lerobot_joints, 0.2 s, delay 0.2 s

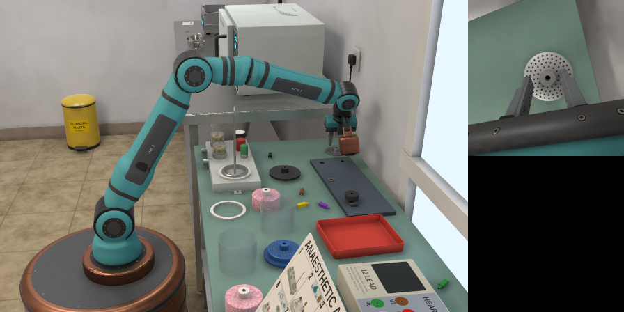R joints -17 26 82 23 70 92, 848 333 42, -6 37 -93, 99 15 0, 41. Base. Camera 685 -1605 849, -11 90 -41, 99 11 -1
{"j1.pos": -17.4, "j2.pos": 25.6, "j3.pos": 81.9, "j4.pos": 22.9, "j5.pos": 70.4, "j6.pos": 91.6, "grip.pos": 37, "forward.pos": 0.0, "left.pos": 0.0, "turn_left.pos": 0.0}

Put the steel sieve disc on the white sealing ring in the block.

{"j1.pos": -17.3, "j2.pos": 26.1, "j3.pos": 83.5, "j4.pos": 23.2, "j5.pos": 68.4, "j6.pos": 90.6, "grip.pos": 37, "forward.pos": 0.1, "left.pos": 0.0, "turn_left.pos": 0.0}
